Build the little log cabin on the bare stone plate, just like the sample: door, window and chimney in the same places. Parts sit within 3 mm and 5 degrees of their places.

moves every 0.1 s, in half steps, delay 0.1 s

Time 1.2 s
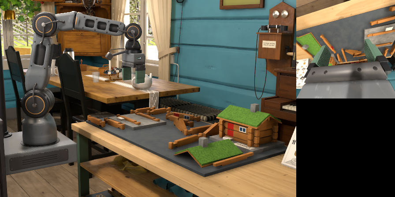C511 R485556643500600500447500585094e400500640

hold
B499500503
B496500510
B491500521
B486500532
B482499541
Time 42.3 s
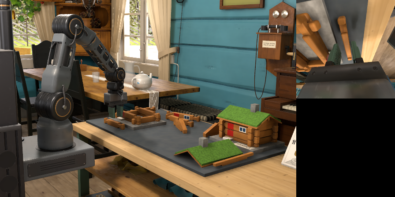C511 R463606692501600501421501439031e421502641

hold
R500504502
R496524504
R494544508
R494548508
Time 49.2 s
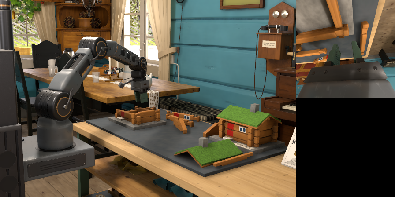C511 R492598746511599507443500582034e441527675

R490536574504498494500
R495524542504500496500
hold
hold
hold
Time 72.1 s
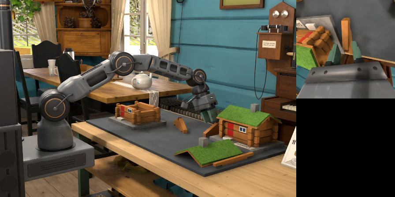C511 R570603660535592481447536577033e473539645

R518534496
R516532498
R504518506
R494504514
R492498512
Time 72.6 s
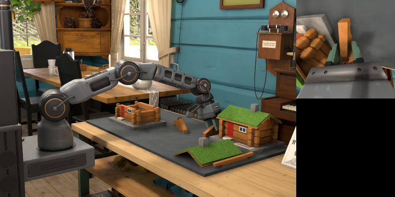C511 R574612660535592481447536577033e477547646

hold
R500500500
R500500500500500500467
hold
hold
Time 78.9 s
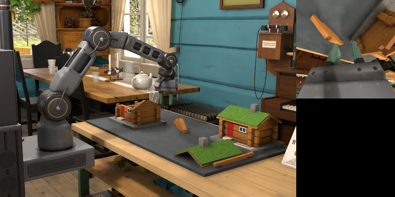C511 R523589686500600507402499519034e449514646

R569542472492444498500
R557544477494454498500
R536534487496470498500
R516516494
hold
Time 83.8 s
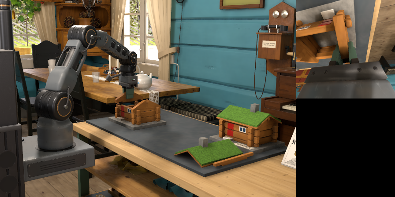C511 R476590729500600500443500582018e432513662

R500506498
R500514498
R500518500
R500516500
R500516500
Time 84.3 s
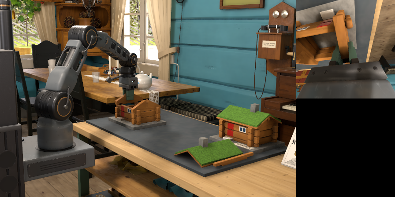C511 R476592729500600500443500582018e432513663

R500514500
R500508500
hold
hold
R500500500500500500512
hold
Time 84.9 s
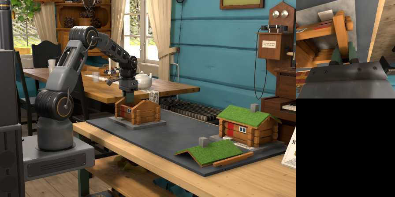C511 R476595729500600500443500582018e433514663

hold
hold
hold
hold
R500482500500500500489
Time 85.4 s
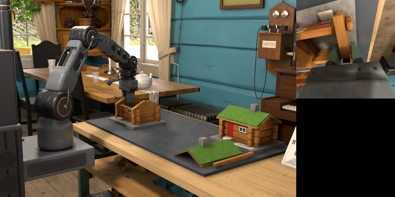C511 R476595729500600500443500582030e433514663

R500448500
R506428488
R519430468500500498500
R533448443
R546478419498500496500
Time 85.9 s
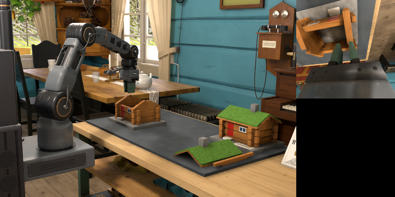C511 R478580725501600501443500582019e431510658

R552498405498498496500
R554504401498498496500
R554502401498498496500
R554504403498500496500
R554506403498500494500
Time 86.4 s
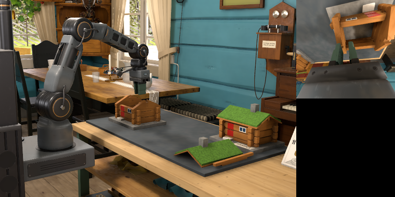C511 R493580699505600500442503581019e430505646

R554506403
R554506403498498496500
R556508403498498496500
R556508403498500494500
R554510403498500494500
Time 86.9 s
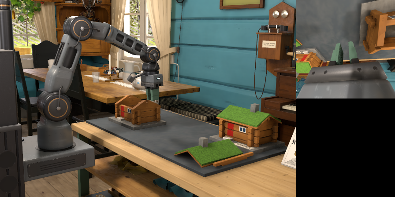C511 R507581672509600499441506581019e431504638

R554510403
R554510403498500496500
R556510403498500494500
R556510403498498494500
R554510403498498496500
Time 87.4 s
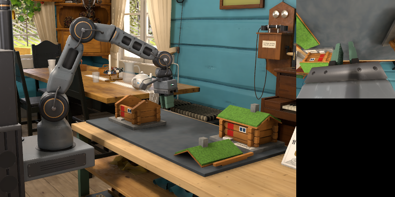C511 R522584645513599498441509580019e437505632

R556508403498500496500
R556510403498500494500
R556510403
R556510403500500496500
R556510403500500494500
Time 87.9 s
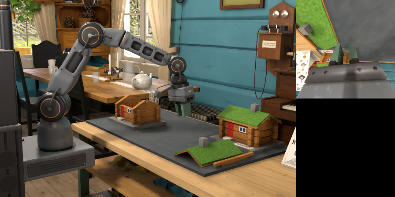C511 R537586618517599498441512580019e447510624

R554510403498500494500
R554510403498498494500
R556510405
R556510405498500496500
R556510403498500494500
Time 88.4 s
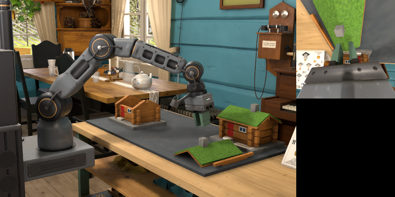C511 R552589591521598497441515579019e460520614

R556512403498500494500
R550526417500500494500
R535552441
R521566464
R510568486
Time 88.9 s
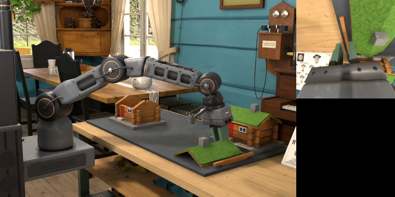C511 R563598570524597497441517579019e472539602

R504550500
hold
R500502502
hold
hold
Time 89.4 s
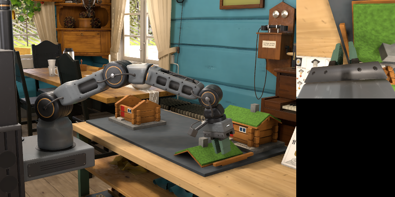C511 R564606569525597497441517579019e474543600

R510520502
R520540506
R522544507
R516534504
R508518504
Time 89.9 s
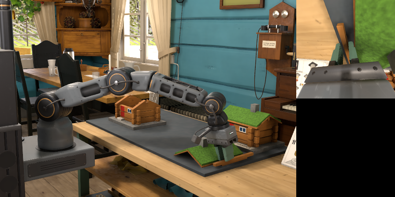C511 R568613570524597497441517579019e477550600

hold
hold
R498500500500502500481
hold
hold
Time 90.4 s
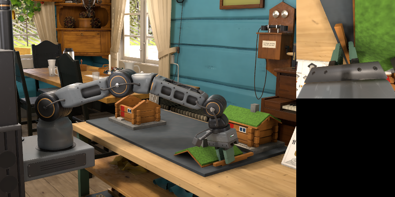C511 R568615570525597497442517580019e478552600

hold
hold
hold
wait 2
R500466500
R500432500
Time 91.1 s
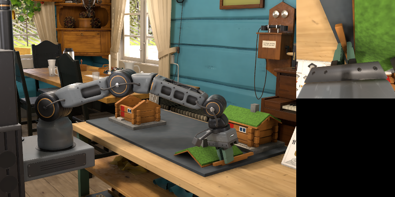C511 R568615570525597497442517580011e478552600

R500412502
R496416506500498500500
R483428530500490502500
R471444555502482502500
R458468579502474502500
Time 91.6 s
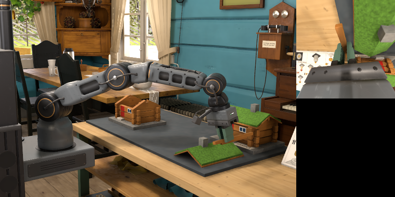C511 R567595573524597497440517578011e475543602

R450486591504470502500
R446490597504470504500
R446488597502470504500
R448488597502468504500
R448486597504468504500
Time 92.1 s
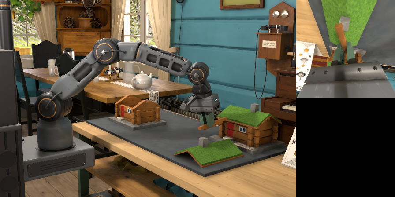C511 R554589597522597505421515559011e462522613

R448486597504470504500
R448486595502470504500
R446486597502468504500
R448486597502468504500
R448486595502470506500
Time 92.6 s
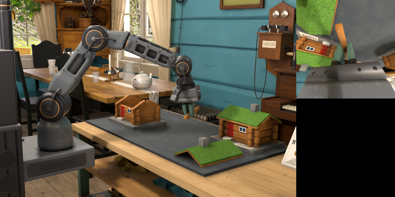C511 R539585624516598513407511534011e450512623

R448486595502470506500
R448486595502468504500
R448484595500468504500
R448484595500470504500
R448486595500470504500
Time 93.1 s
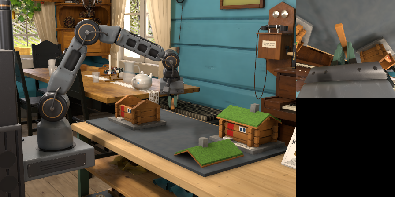C511 R525582650508598517400507505011e441507630

R448488595502470504500
R448488595502468504500
R446488593500468506500
R446490595500470506500
R448494595500470504500
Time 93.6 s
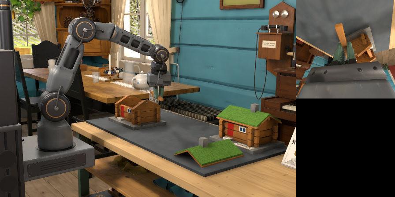C511 R512578673500598518402504478011e435505637

R448496595500470504500
R448496595498468504500
R450500589498470504500
R462520567500478502500
R477538541502486502500
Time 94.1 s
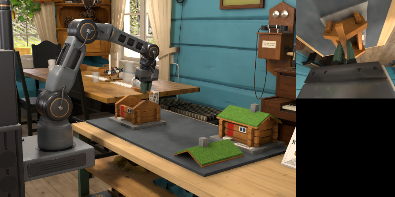C511 R496577702491599514414499449011e435507646

R490530520
R498512506
hold
hold
R500508498
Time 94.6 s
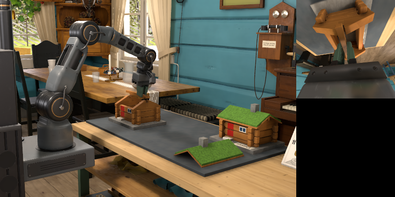C511 R492583708489598514418499443011e436508649

R500516498500500498500
R500518500
R500518500
R500518500
R500516500
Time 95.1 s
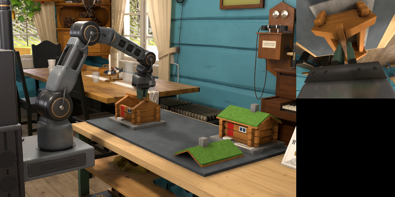C511 R492586707490598514418500443011e436509649

hold
hold
R500502500500500500529
hold
hold
hold
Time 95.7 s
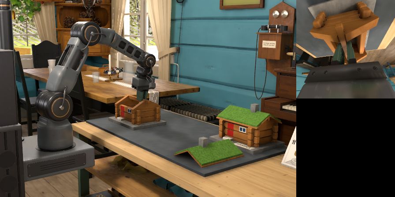C511 R492588707490598514417500443012e437509650

R500502500
hold
hold
hold
R500494498
R502468496
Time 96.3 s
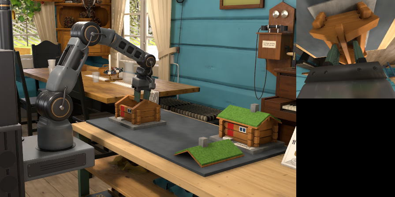C511 R492589707490598514418500443040e437509650

R506444488500504500500
R521454458498516498500
R536480427498528498500
R544500411498534498500
R546508407496536498500
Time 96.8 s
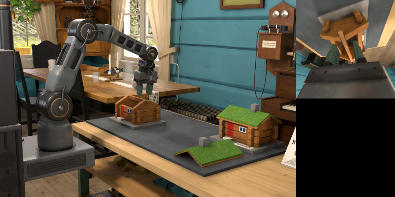C511 R497580699492599515412500453040e434506644

R546510407494534500500
R546510407496534500500
R546510407496536498500
R544510407496536498500
R546512407494534500500
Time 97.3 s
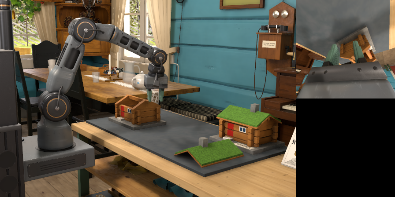C511 R509582673498599513401500485040e436505637

R546512405494534500500
R546512407496536500500
R544510407496536500500
R546510407494534500500
R544510407494534500500
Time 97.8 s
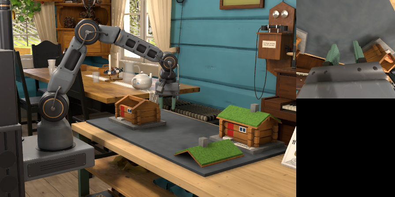C511 R522585647502600509402500519040e442507630

R544510407496536500500
R544510407496534500500
R546512405496534502500
R546512405496536502500
R544510407496536502500
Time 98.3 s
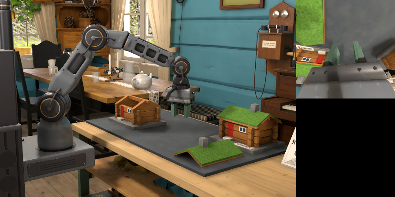C511 R534588621503600505413500550040e452513623

R544510407496534502500
R544512407496534502500
R544512409496534502500
R538516423496530502500
R527522441498522502500
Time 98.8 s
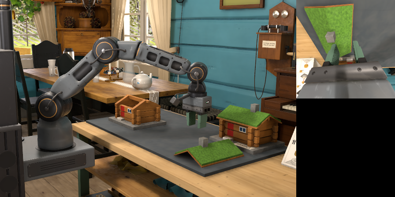C511 R546591595501600501434500575040e464524613

R515516468498512500500
hold
hold
hold
hold
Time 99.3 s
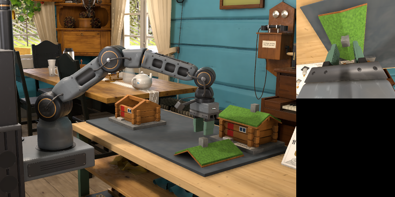C511 R549594587501600500443501582040e469531609

hold
R500524500
R502546500
R502550500
R500540500
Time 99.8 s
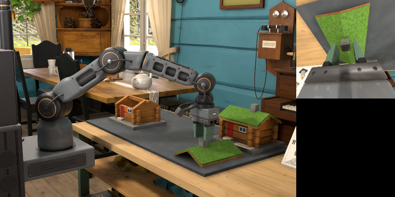C511 R550600587501600500443501582040e469532609

R498522500
hold
R500500500
R500500500500500500460
hold
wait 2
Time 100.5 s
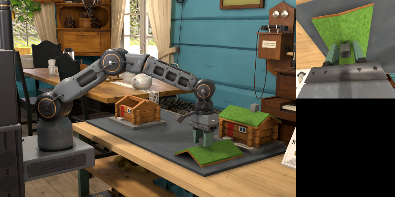C511 R550605587501600500443501582040e470533609

hold
hold
hold
hold
R496468512500496500500
R487440528500490500500
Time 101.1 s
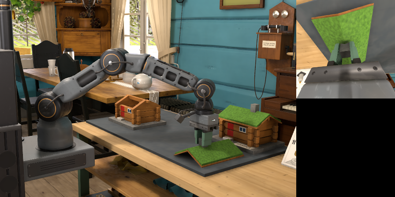C511 R550604587501600500443501582024e470533609

R473436555500480500500
R462452579500470500500
R458458591500466500500
R454458591500466500500
R456458589502466500500
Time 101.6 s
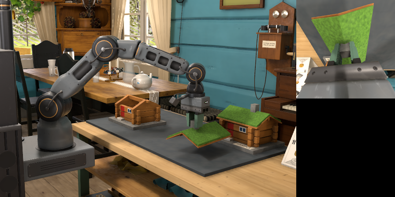C511 R542591603501600499427501568024e461520617

R456460591502466500500
R456460591500466502500
R456460591500466502500
R458460591502468500500
R458460591502468500500
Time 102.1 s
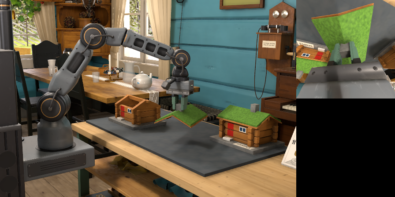C511 R530580628501600499409501541024e447510626

R456460591500466500500
R456462591500466500500
R456468593502466500500
R456476595502464500500
R456488597500464500500
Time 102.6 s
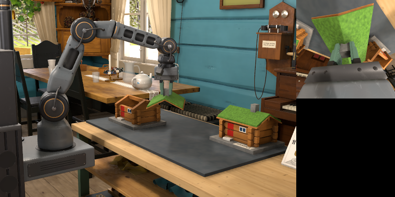C511 R519571651501600500401501514024e437505633

R454500597500464502500
R454506597502464502500
R454508597502464500500
R454508597500464500500
R454510595500464500500
